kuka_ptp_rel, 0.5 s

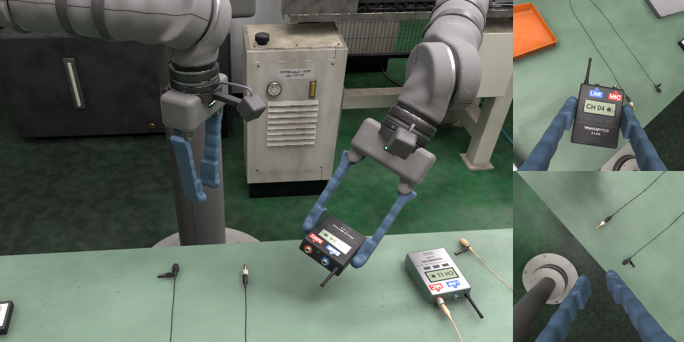R joints 90 12 -89 78 -129 110 -24, 584 1 974, 7 -1 -100, 82 -57 6, 24. L joints 86 41 -93 73 -85 61 -35, 704 174 957, 29 -54 -79, -70 -68 21, 63. Camera 1151 -8 1447, -77 12 -62, 15 99 1

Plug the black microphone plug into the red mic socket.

R: PTP_REL {A1 -5.25, A2 -13.33, A3 4.18, A4 -25.79, A5 -6.82, A6 -3.17, A7 34.40}
L: GRIP(52.7)
